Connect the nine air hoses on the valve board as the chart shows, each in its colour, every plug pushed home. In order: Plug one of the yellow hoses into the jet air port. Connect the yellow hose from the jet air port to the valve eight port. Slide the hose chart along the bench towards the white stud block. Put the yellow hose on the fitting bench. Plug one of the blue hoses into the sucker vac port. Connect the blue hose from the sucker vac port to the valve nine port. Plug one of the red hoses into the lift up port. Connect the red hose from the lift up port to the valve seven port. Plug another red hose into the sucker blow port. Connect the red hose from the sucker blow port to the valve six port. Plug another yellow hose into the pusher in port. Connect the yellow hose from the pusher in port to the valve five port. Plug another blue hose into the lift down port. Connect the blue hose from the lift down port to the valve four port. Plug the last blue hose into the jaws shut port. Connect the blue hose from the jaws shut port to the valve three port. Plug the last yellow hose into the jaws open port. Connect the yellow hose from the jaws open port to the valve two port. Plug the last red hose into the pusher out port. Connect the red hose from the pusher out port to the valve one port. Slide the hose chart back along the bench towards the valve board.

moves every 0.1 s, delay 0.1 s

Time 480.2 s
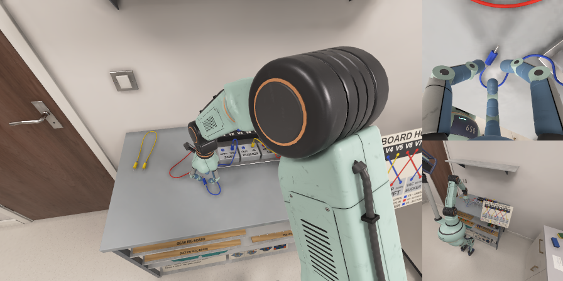C547 R496654343500600499594500534027t500478646i518511646m481511646e527529291

R499509502501500500500
R498518503t500504498i495497498m505497498
R499520502t500501500i501500500m500501500
R500516501t500505499i495497498m506497498
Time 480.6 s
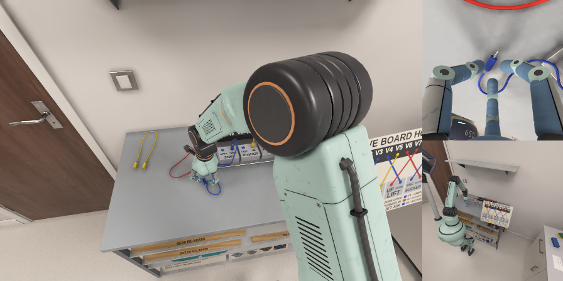C547 R496658344500600500594500534023t500480646i517510646m483510646e526531293

R500511500t500508497i490494495m510494495
R500505500t500511495i486492493m513492493
R500502500t500496501i504502502m496502502
Rt500495502i508503504m491504504
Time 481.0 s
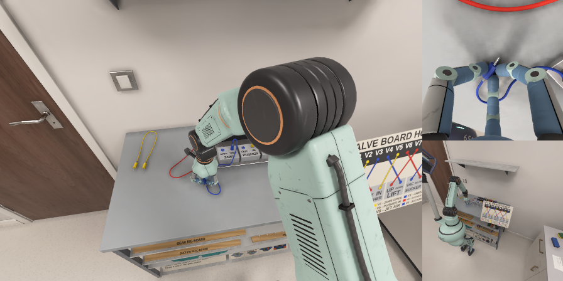C547 R496662344500600500594500534010t500484645i509507642m491507642e525533295

Rt500494503i512504506m488505506
Rt500495503i509503504
Rt500495502i506502502
Rm495502502
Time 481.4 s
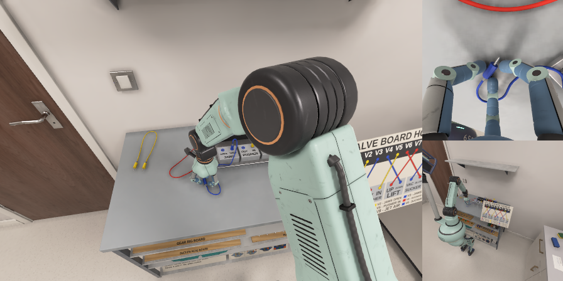C547 R496662344500600500594500534024t500480647i517510647m483510646e525533295

hold
R500503499
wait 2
Rt500505500i496498500m503498500
Ri495498500m504498500
Rt500506500i495497500m504497500
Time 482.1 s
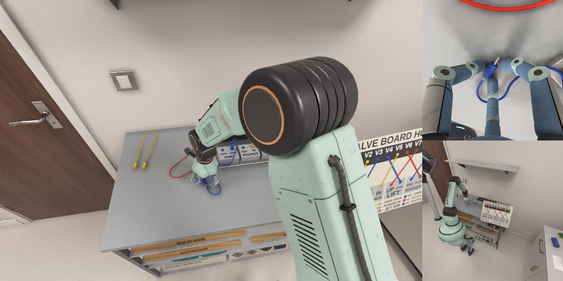C547 R496662344500600500594500534026t500479647i519511647m483510647e525533295

Rt500506500i495497500m504497500
Rt500501500i497498500m502499500
Rt500506497i492495496m507496496
Rt500512493i485491490m515491491
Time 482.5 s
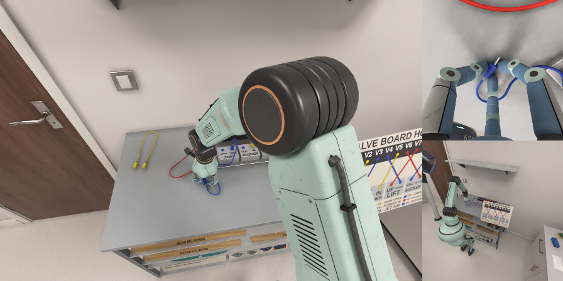C547 R496662344500600501594500534018t500484648i515509648m486508647e525533295

Rt500517490i479488486m519488487
R501503499500500500500i482488488m513490491
Rt500516492i489488492m507490494
Rt500515493i488490492m511490492
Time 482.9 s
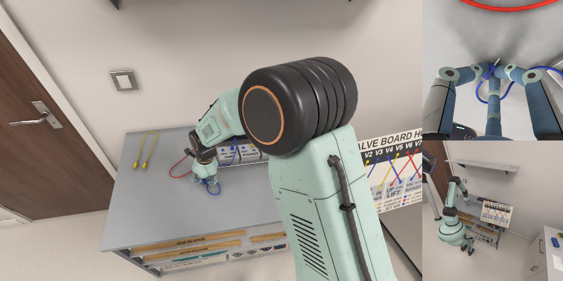C547 R496662344500600501594500534006t500485646i506507643m495507643e525533295

hold
hold
R500495500
R501486499500499500500
R502468499500494500500
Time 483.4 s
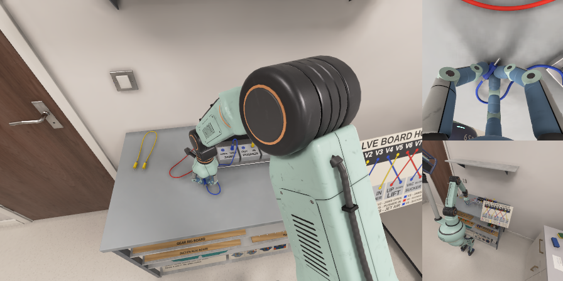C547 R496660344500600500594500534006t500485646i506507643m494507643e525532294

R504454499501489500500
R511448498501486500500
R520451496501485500500
R530458494501485500500
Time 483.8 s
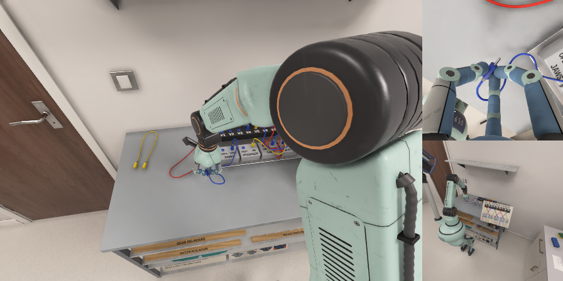C547 R499641343499600502587500549006t500485646i506507643m494507643e531523285

R538464494500486499500
R543469497500486499500
R546472500501486499500
R548475504501486499500
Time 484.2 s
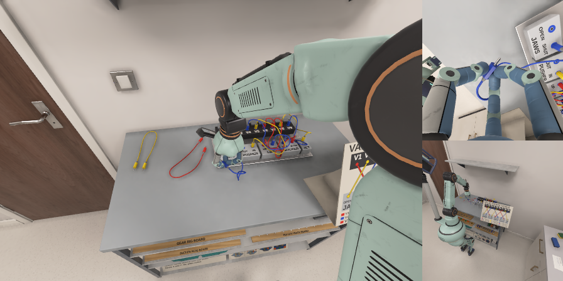C547 R516626341498600503574499567006t500485646i506507643m494507643e541515273

R549477508501485499500
R549479512501485498500
R549480515501486498500
R549483516501486498500
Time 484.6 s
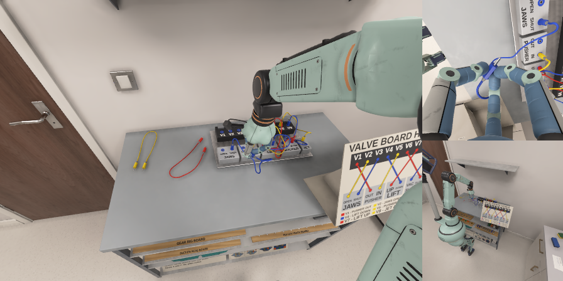C547 R537616345498600505558497582006t500485646i506507643m494507643e548511266

R547490516501485498500
R536512515501486498500
R521535513501486498500
R502547510501485498500
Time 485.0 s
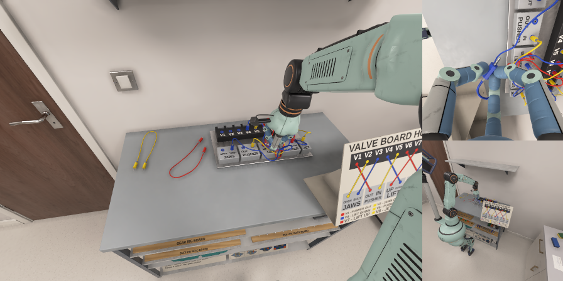C547 R554617351498600506539495592006t500485646i506507643m494507643e552512269

R485548507502486499500
R471542507502486499500
R461532509502486499500
R453518512502485499500
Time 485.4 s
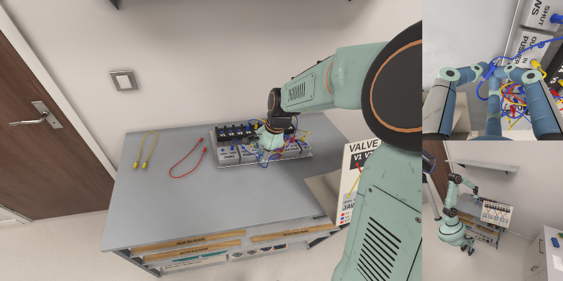C547 R547636355498600507518493598006t500485646i506507643m494507643e551518281

R449507513502485499500
R448504515502486499500
R450509516502486499500
R460522518501486499500
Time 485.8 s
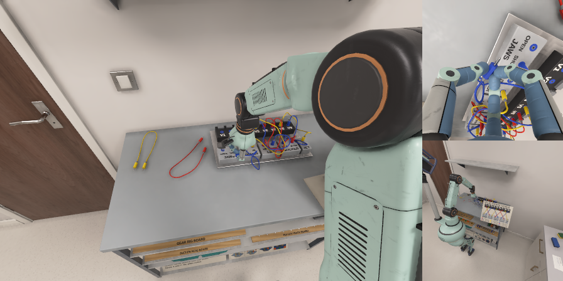C547 R525640361499600509496491599006t500485646i506507643m494507643e543523288

R473532518501487500500
R486524512501491500500
R496508504
hold
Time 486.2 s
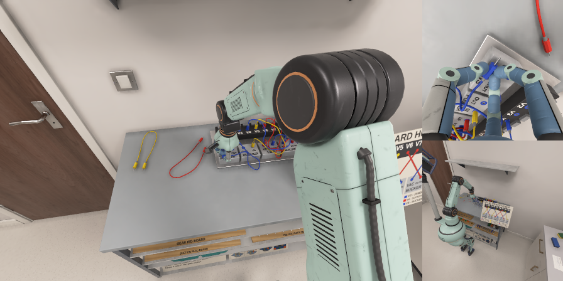C547 R515649367499600509480491597006t500485646i506507643m494507643e536531296

hold
hold
R502503500500500502500
R503504499500499503500t500511494i494493495m506493495
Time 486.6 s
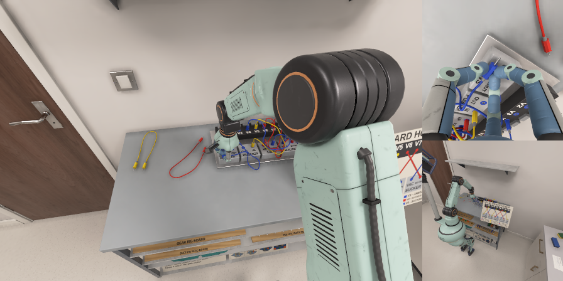C547 R515649367498599510480490597006t500485646i506507643m494507643e536531297

R503503499t500502498i503498500m497498500
R501501500501500502500t500497500i509502503m490502503
R501501499506499508500t500496501i511502504m489503504
R502501497512498516500i511502504m488503504
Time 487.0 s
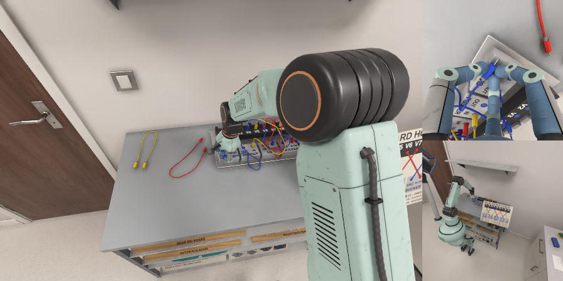C547 R516650367493599511480487597012t500483646i510509644m490508644e537531297

R504500496513497518500i509501502
R506500498511497516500i502500500
R505501499510497515500i499500499
R504502499510496516500
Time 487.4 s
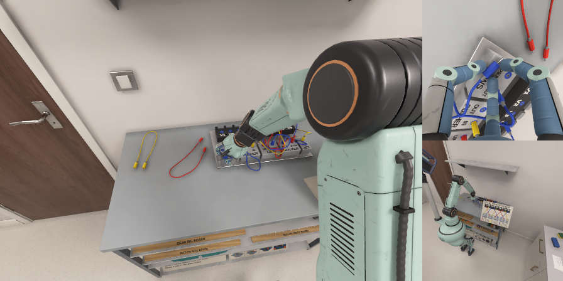C547 R516650366469591527482466592024t500481647i519510647m483510646e544527293

R504502498511493518500
R504503499512491521500
R504503500513489523500
R503503500514487523500m498499501
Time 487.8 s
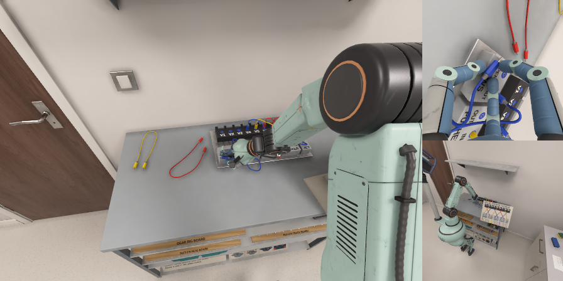C547 R517650365443574536485447583024t500480647i517510646m483511646e551528296

R504504499514485523500
R503505498514484523500m498498501
R503505497514482522500
R503505497513481520500m499498500
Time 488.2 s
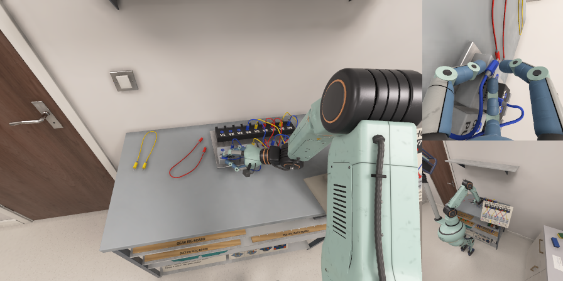C547 R518651365416543533489427567024t500480647i517510646m482511647e561542308

R502504497508487514500m500498500
R500502498503494506500
Rm501497499
hold
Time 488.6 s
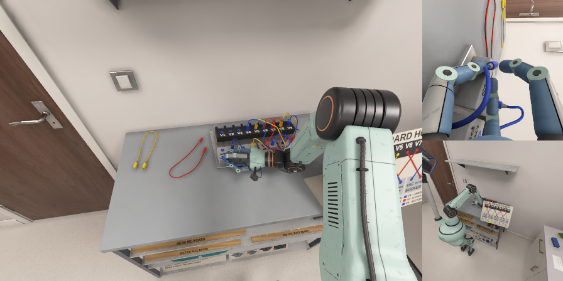C547 R519651364407526524492419558024t500480647i517510646m482510647e567554316

hold
hold
Rm501499500
hold
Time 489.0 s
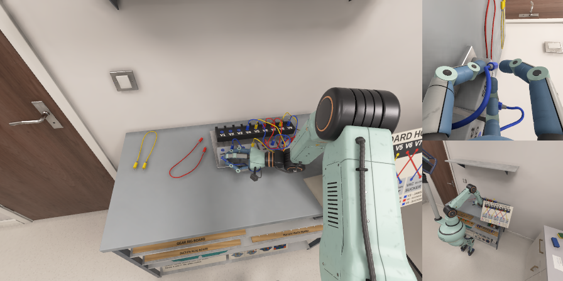C547 R518651364406526523492419558023t500480647i517510646m483509647e567555316

R499501499
R497501497
R497500497
hold
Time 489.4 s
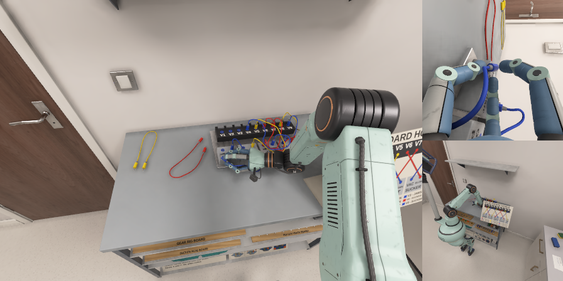C547 R518652363406526523492419558023t500480647i517510646m484510647e567555316

hold
Rm500499499
hold
Rt500506499i496498500m505497499
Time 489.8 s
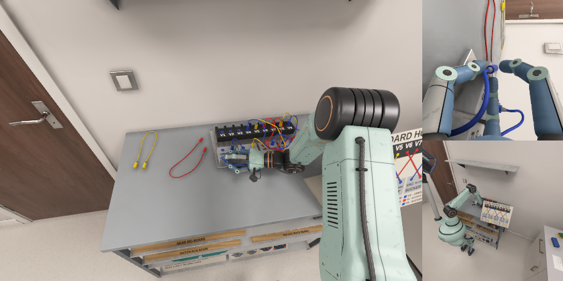C547 R518652363406526523492419558022t500480647i517510646m484509646e567554316

Rm504498500
hold
Rt500505500i496498500m503498500
Ri496498500m504498500
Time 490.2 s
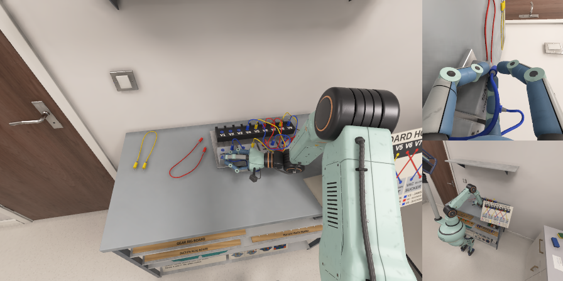C547 R518652363406526523492419558013t500486646i514508646m488507646e567555316

Rt500504500i496498500
Rt500502499i497498498m502498498
Rt500505497i492495495m507495495
Rt500509495i487492492m512492492
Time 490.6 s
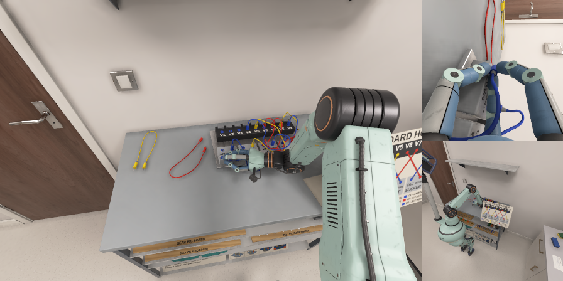C547 R518652363406526523492419558011t500488647i512508647m489507647e567555316

Rt500510494i487492492m513492492
hold
Rm512493493
hold
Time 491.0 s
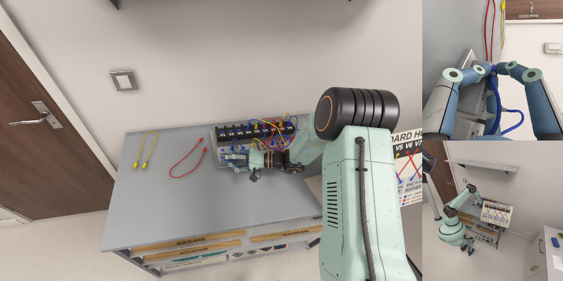C547 R518652363406526523492419558008t500489646i511507646m490506646e567554316

hold
R500481498503491497500
R501462496506481493500
R505454497509474490500
R511459498510471488500
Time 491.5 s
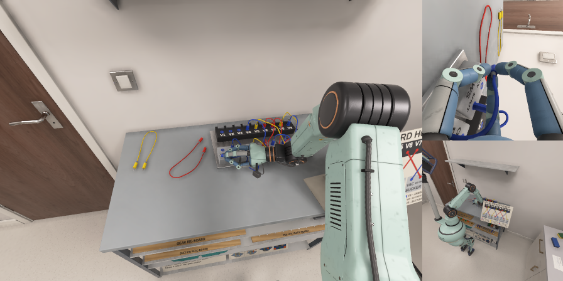C547 R518644362405530512481417552008t500489646i511507646m490506646e566549313

R523469501511471486500
R533479504511471485500
R539486508512472484500
R540490512513473482500
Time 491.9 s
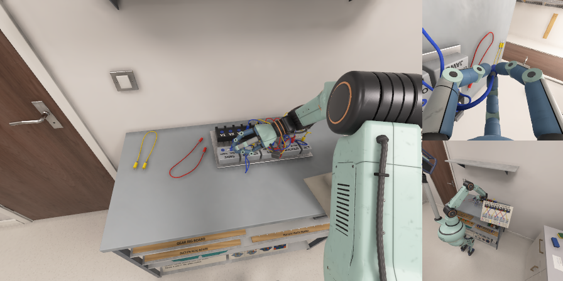C547 R527631361415548479448418524008t500489646i511507646m490506646e565543309

R538491516513474481500
R534493521513475481500
R522496530514476480500
R508499538516476479500
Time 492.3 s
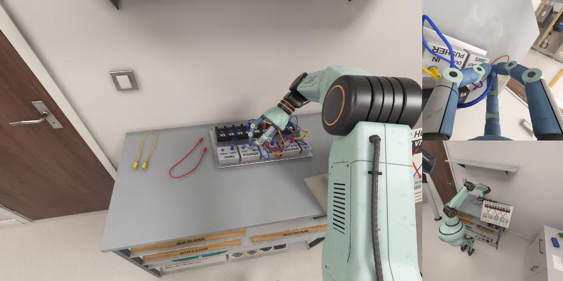C547 R544628367443573463426435485008t500489646i511507646m490506646e564547312

R494501542517478478500
R484503542517479478500
R480504541518481478500
R479506540519482477500
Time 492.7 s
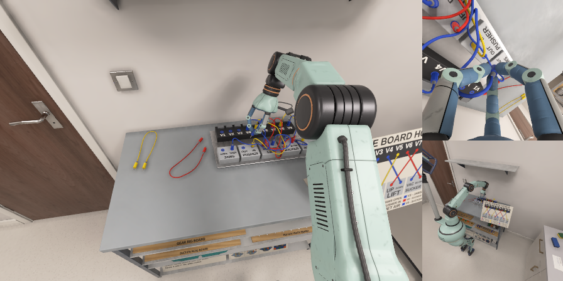C547 R545628384481593470422467447008t500489646i511507646m489506646e554554317

R479509540521483477500
R480514539521485478500
R483525532516490484500
R487534524509494491500
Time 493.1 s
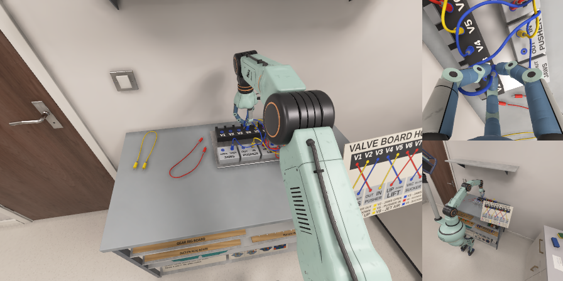C547 R538633401517598497434509426008t500489646i511507646m489506646e540558318

R493526514505497496500
hold
hold
R500500500
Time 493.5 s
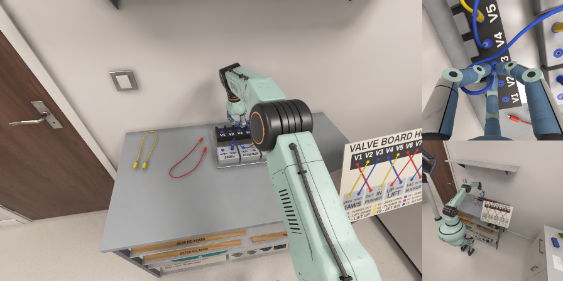C547 R535642408525597506439520423008t500489646i511507646m489506646e536564320

hold
hold
R499503501499500500500
R498505502498501500500
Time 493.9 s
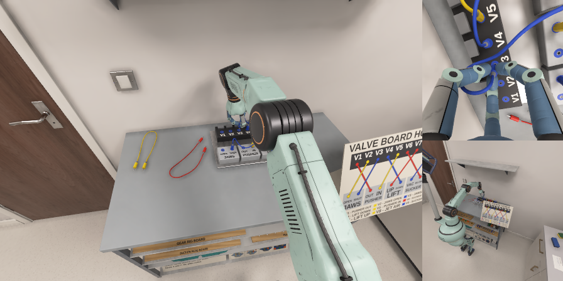C547 R535642408525597506439521424008t500489646i511507646m489506646e536564320

R498506502
R499505501
R500503500
R500504500
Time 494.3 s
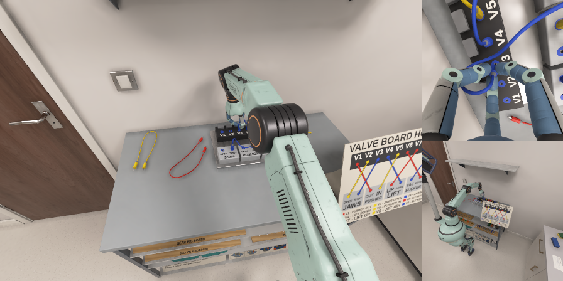C547 R534645409525597504438519424008t500489646i511507646m489506646e536568322

R500505500
R500505500
hold
hold
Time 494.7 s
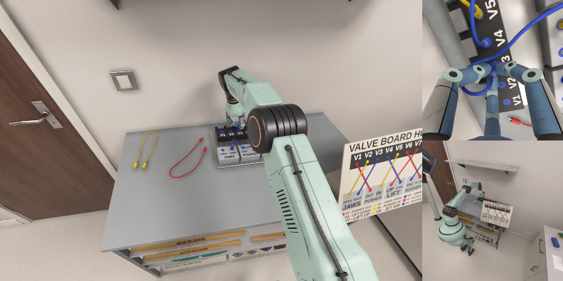C547 R534646409525597504438520424008t500489645i511507646m489505646e535568322

Rt500512494i485491491m515492491
R500503500t500518489i477486483m524487483
R500506500t500521487i474485480m526486480
R500509500m526486480
R500511500
R500511500
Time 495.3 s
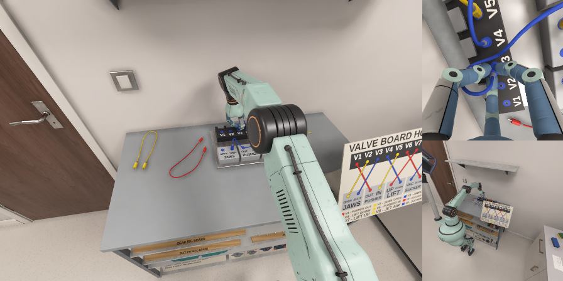C547 R534647409525597505438520424006t500490645i511506645m490504645e535569322

R500514500
R500515500
R500514501
hold
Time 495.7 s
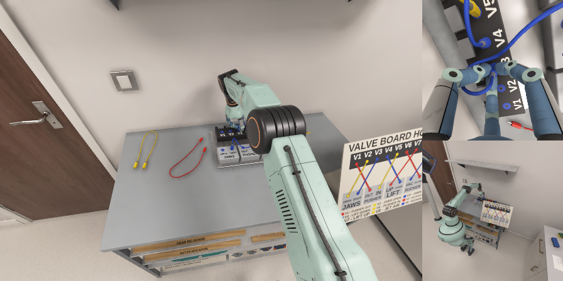C547 R534649409525597505438520424006t500489645i511505645m491503644e535569323

R500506501
R500502500
R500502500
hold
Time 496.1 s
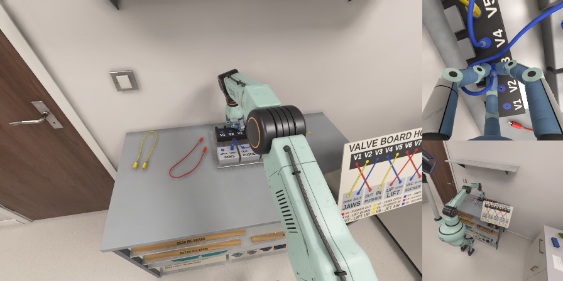C547 R534648409525597504438520424006t500489645i511505645m491504644e535569323

hold
Rt500518489i476487483m522489484
Rt500508495i487493492m511495493
Rt500496500i500501500m498503501
Rt500492501i505504501m493506502
Rt500491502i506505502m492507503
Rt500492502m492506502
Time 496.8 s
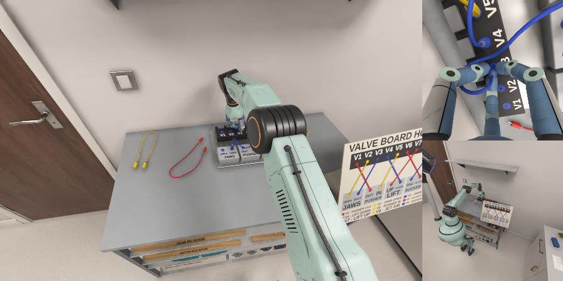C547 R534649408525597504438519424012t500486645i513507645m489505645e535569323

Rm497502501
Ri501500500
Ri499500500
hold
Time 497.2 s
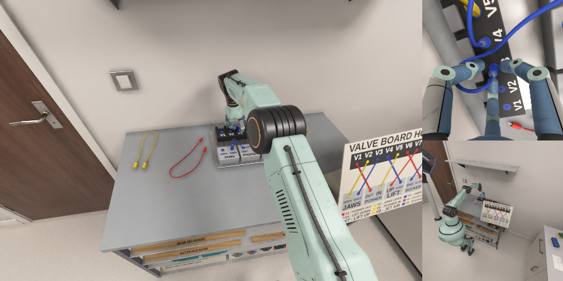C547 R534649408525597504438519424026t500478647i518510647m482510647e535569322

R501497500500503504500t500501500
R502492500499508511500
R504488499499512515500
R504487499499514517500t500501499
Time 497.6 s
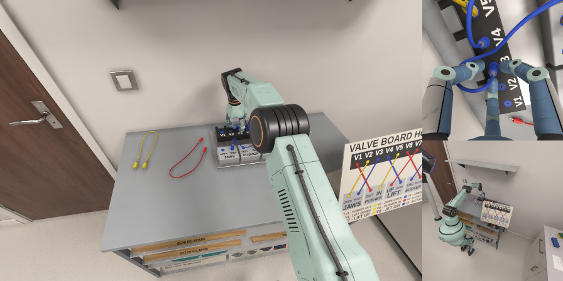C547 R535648408518598503433514427025t500479647i517510647m483510647e538569323

R503489499499511514500t500501499
hold
Rt500501500
hold
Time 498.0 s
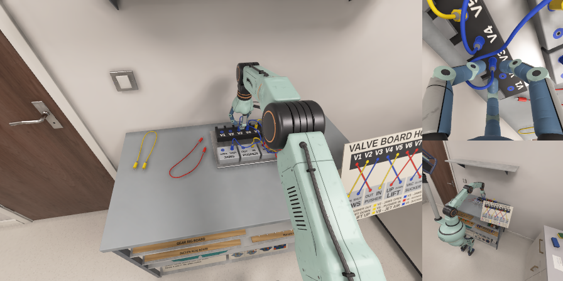C547 R535643408501600501421501438024t500480646i517510647m483510647e543566322

hold
Rt500504500i496497500m505497500
Rt500504500
Rt500504500i496497500
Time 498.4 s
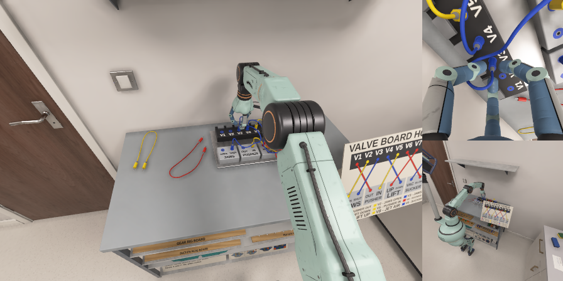C547 R535643408501600500422501438020t500482646i515509647m485509647e543566322

Rt500504501i496497500m504497500
Rt500502499i496498498m504497498
Rt500511494i485491491m515491491
Rt500505498i494497497m506497497
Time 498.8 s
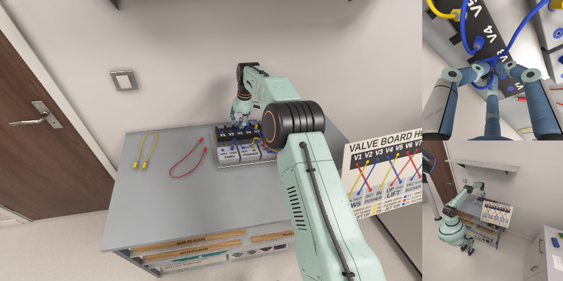C547 R535643408501600500422501438009t500487646i510506646m490506646e543566322

Rt500510496i488493493m512493493
Rt500515492i481490487m519489486
Rt500514492i482490488m518490487
Rt500509495i488493492m513493491
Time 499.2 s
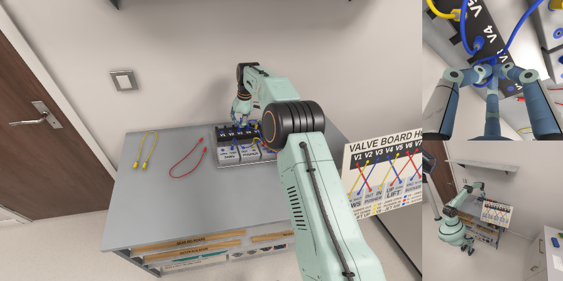C547 R535644408501600500422501438000t500491645i507504644m493504645e543566322

Rt500505498i493496497m508496496
R500501499t500501500i497499499m504498499
R500504499m504498498
R500507500t500503499i496498498
R500509500
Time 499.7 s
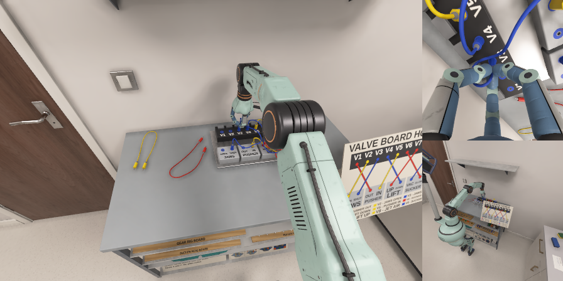C547 R535644408501600501422501438002t500491645i507504645m492504645e543566322

R500511500m505498498
R500513500
R500513500i495498498m506497497
Rt500504498i494497498m507497497
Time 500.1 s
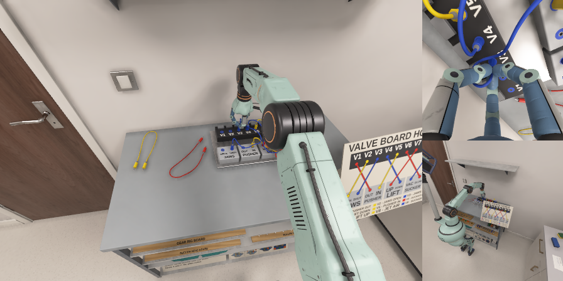C547 R535645409500600501422501438001t500491645i507504644m492504645e543566323

R500510500t500505497i493496497m508496496
R500505500t500506498i492496497m509496496
R500503500t500507497i491495496m510495495
Rt500508496i490495495m511495494
Rt500509495i489494494m512494493
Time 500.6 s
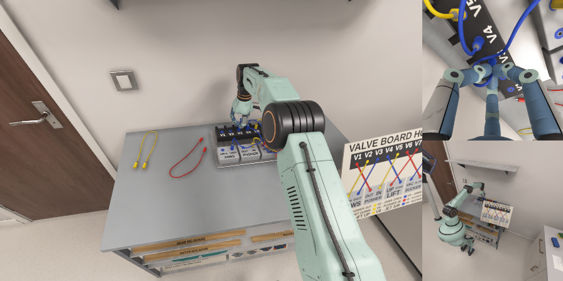C547 R535644408501600501422501438001t500490645i507503644m492504645e543566323

Rt500505498i494497498m507497497
Rt500503499i497498499m505498498
Rt500500499i499500499m503499499
R500504500t500491501i508505502m493505501
Rt500481501i518511502m483511502
Rt500478502i521512503m480512502
hold
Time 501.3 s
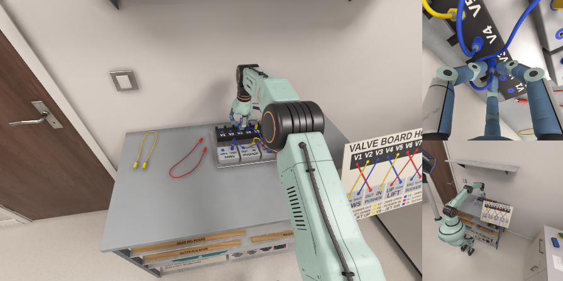C547 R535645408501600500422501438024t500478646i516509646m483509646e543566322

Rt500493500
Rt500497500i503502500
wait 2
Rt500499500
hold
R501499500
R501496500
